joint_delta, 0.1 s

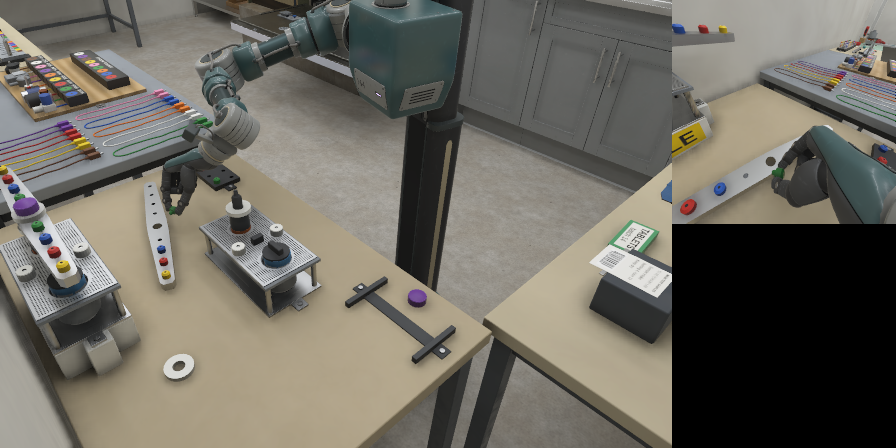R joints 71 20 -85 104 27 -104 143, 579 19 860, 41 26 -87, 53 -85 0, 3, tips 15 34 125, 16 60 126, 6 44 67, -10 41 60, -21 40 54. Torso joints 624. Base. Camera 666 937 1458, -36 -71 -60, -89 46 -1

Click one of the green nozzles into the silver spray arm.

R527518500514582465434497t501505499i501495499m500500500r500500500l500500500 B500500500
